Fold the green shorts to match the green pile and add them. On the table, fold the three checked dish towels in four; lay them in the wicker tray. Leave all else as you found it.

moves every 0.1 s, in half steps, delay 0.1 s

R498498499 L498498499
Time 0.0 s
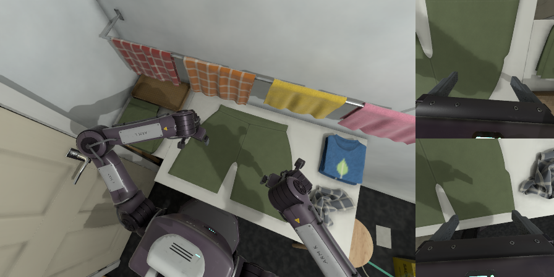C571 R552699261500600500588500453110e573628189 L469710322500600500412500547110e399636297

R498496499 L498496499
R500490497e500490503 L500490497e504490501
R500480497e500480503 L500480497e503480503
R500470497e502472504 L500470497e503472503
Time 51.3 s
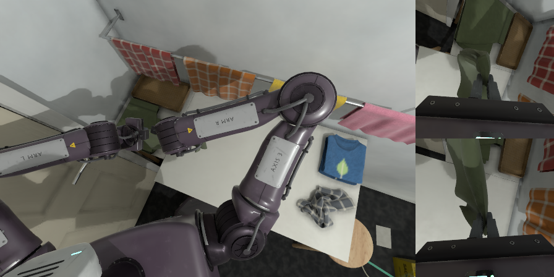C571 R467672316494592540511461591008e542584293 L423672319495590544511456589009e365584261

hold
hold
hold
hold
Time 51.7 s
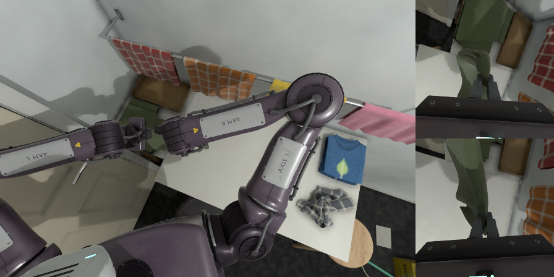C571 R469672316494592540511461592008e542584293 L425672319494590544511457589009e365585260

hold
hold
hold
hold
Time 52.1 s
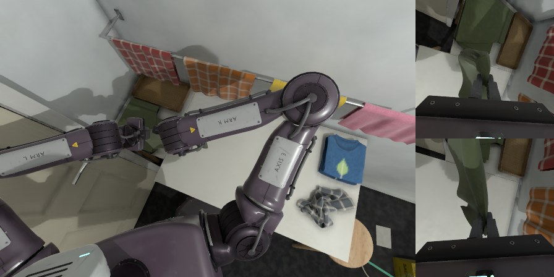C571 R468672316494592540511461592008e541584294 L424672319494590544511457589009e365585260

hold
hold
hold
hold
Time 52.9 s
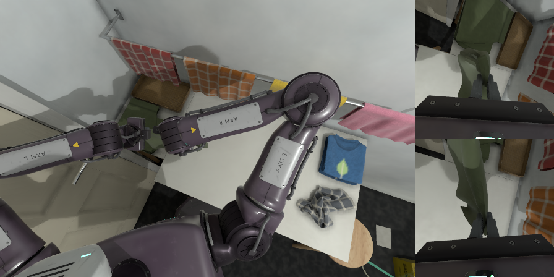C571 R469672316494592540511461592008e541584294 L424672319494590544511457589009e365585260

hold
hold
hold
hold
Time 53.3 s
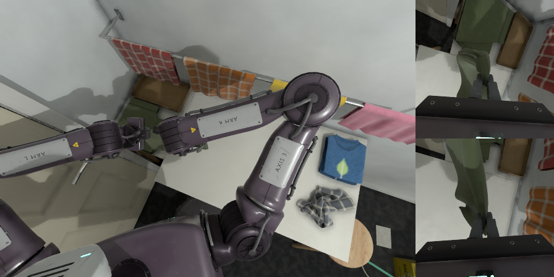C571 R469672316494592540511461592008e541584294 L424672319494590544511457589009e365585260

hold
hold
hold
hold
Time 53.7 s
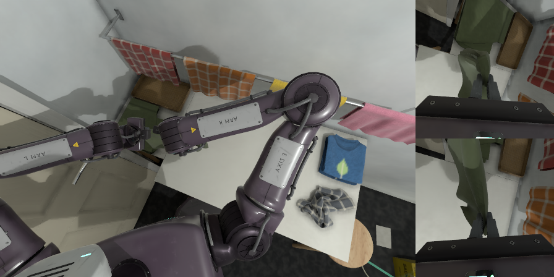C571 R469672316494592540511461592008e541584294 L424672319494590544511457589009e365585260

hold
hold
hold
hold
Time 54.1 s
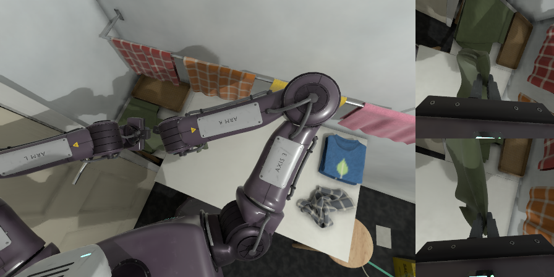C571 R469672316494592540511461592008e541584294 L424672319494590544511457589009e365585260

hold
hold
hold
hold
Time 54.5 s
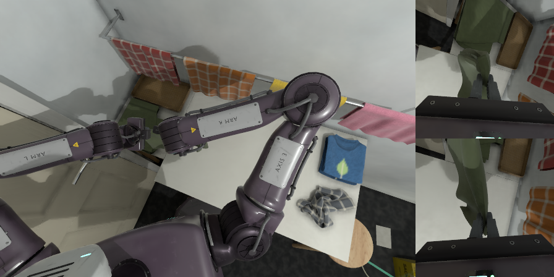C571 R469672316494592540511461592008e541584294 L424672319494590544511457589009e365585260

hold
hold
hold
hold
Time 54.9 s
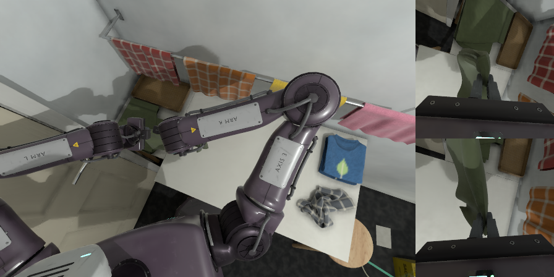C571 R469672316494592540511461592008e541584294 L424672319494590544511457589009e365585260

hold
hold
hold
hold
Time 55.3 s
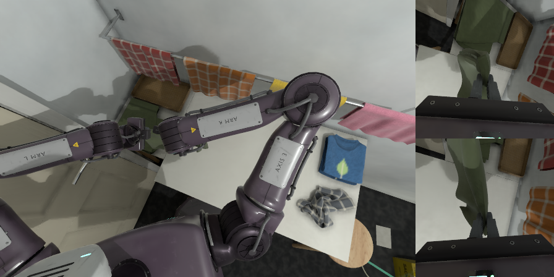C571 R469672316494592540511461592008e541584294 L424672319494590544511457589009e365585260

hold
hold
hold
hold
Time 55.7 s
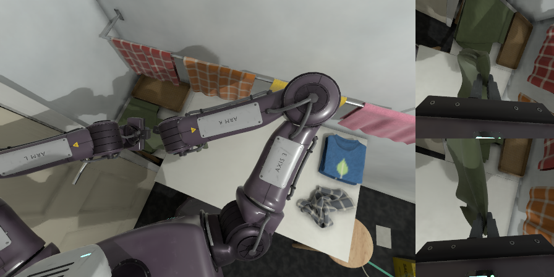C571 R469672316494592540511461592008e541584294 L424672319494590544511457589009e365585260

hold
hold
hold
hold
hold
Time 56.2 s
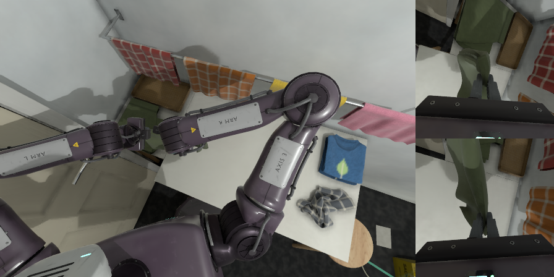C571 R469672316494592540511461592008e541584294 L424672319494590544511457589009e365585260

hold
hold
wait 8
R493498508502502501500 L492498509502502501500
R483498520 L485498524503504503500
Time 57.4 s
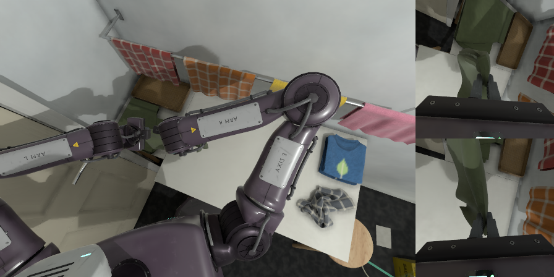C571 R468672316494592540511461591008e541584294 L424672319494589544511457589009e365585260

R477500530503504500500 L478500537505506504500
R473500537504506501500 L473500546505506507500
R471498539506508502500 L472500547505506507500
R473498537506508502500 L475498547506506505500
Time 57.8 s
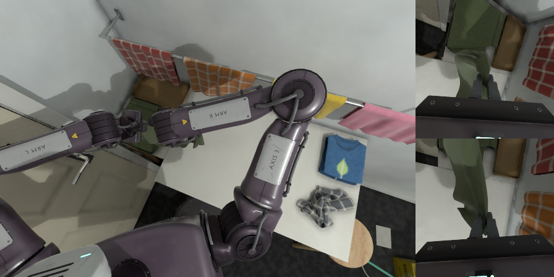C571 R463672324494591542515459590008e537584296 L419672329492588547517455588009e364586261

R473498537506506502500 L476498546506506505500e505502504
R473496537506506502500 L475498547505508507500
R473498537505506504500e468500509 L475496547506508508500
R473498537505506504500 L475498547506506505500
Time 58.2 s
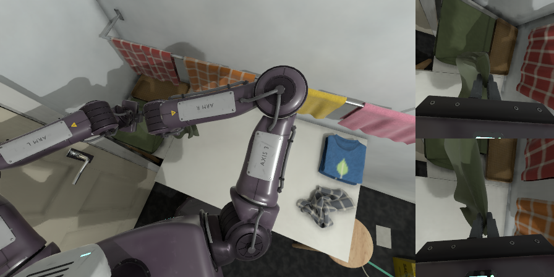C571 R457673333495589545521456588008e530585299 L414673340491586550524453585009e365587262

R473498537504506501500 L473498546506506505500
R471498539504506501500 L475498547506508505500
R471498539505506504500 L475498547508508507500
R473496537505506504500 L475498547506506508500
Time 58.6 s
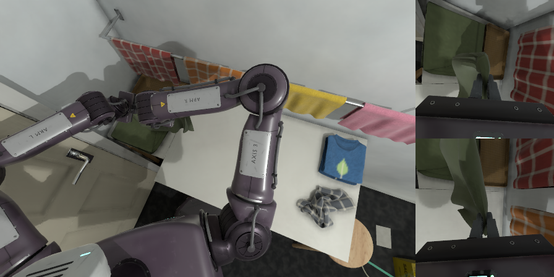C571 R451673342496588548526455585008e523585301 L408673351491584554530451582009e366589263

R474496536506506502500 L476496546505506507500
R473498537506506502500 L476496546506506505500
R474498539506508502500e461506506 L475498547506508505500e515510513
R474498539506508502500e460506503 L475500547505508507500e519510514
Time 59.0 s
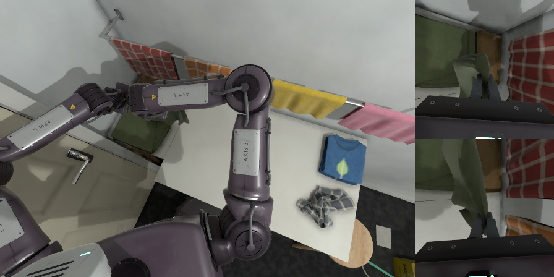C571 R445673351496586551531453582008e516587303 L402673362489581557537449578009e367591265

R473496537506506502500e462510504 L475496547508506507500e518514516
R473498537505506504500e462516507 L475498547508506507500
R474498539505506504500e461514506 L475496547505508507500
R476498537506506502500 L476498546505508507500e515530519
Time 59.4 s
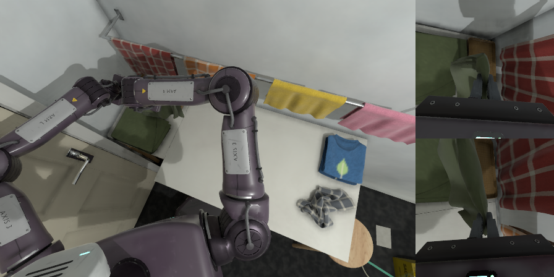C571 R438673361497584554536451579007e508589303 L397673374489578561543449574009e371593268

R474496539506506502500 L478496547506506505500e512538516
R473498537506508502500 L476498546506506505500
R474498536505508504500 L473498546506506508500
R474496536505506504500 L475498547506508508500
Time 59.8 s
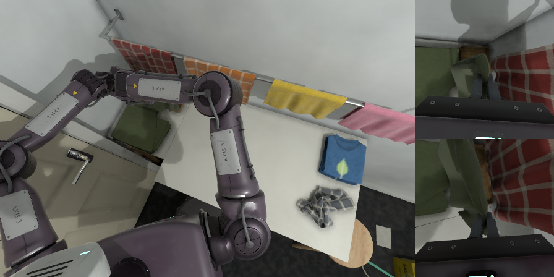C571 R432673370499582557541449575007e500592304 L391673385489576564549448570009e373599271

R476496537506506502500 L478498547506508505500
R476498537506506502500 L477496544506506505500
R481498528 L482496532506504505500
R488496516503504503500 L490496521505504504500
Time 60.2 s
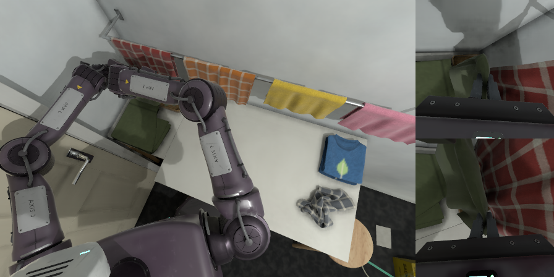C571 R427673379500581559545447572007e491596303 L386673396489573567555448565009e380605275

R496496505 L495496506
hold
L500496494
hold
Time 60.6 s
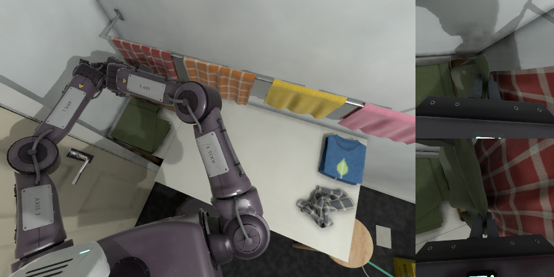C571 R425673380500580560547447571007e488598303 L385673398489572568557448564009e383607276

hold
hold
hold
L501496493
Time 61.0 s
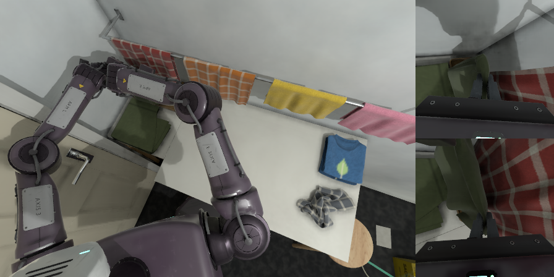C571 R425673381500580560547447571007e488598303 L385673398489572568557448564009e383607276

R505496497 L502496491
hold
L501496493
hold
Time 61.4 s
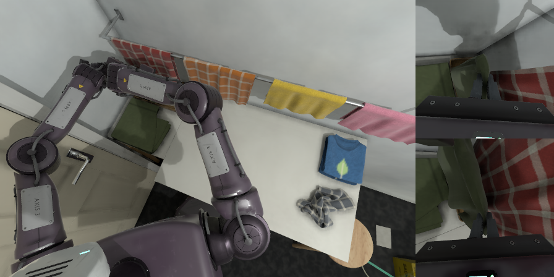C571 R426673381500580560547447571007e488597303 L385673398489572568557448564009e382607276

hold
hold
hold
hold
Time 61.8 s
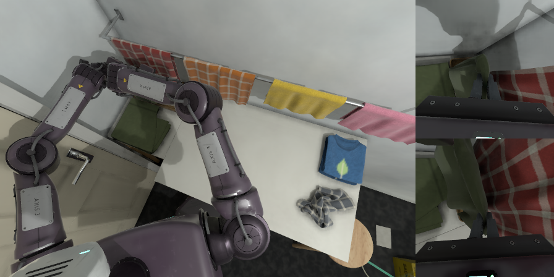C571 R426673381500580560547447571007e488597303 L385673398489572568557448564009e382607276

hold
hold
hold
hold
